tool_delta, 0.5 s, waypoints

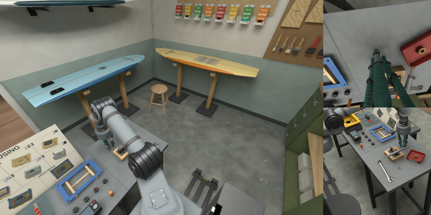R -374 840 583, 0 100 0, 2 0 100, 26. Base. Camera 853, 0 63 78, 100 0 0

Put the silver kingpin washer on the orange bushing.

R500500493500500500487
